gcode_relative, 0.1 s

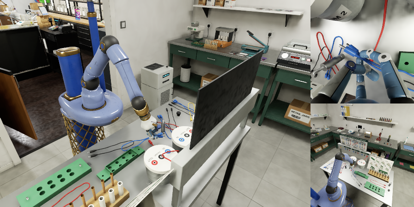R 533 87 55, 20 29 -94, -53 -77 -35, 16, tips 0 28 102, 12 -5 141, -6 -4 141. Base. Camera 1102 -564 794, -57 64 -51, 75 67 2

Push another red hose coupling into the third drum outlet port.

G91 G1 X-12.4 Y0.0 Z1.6 A0.0 B-0.1 C3.2 S0.8
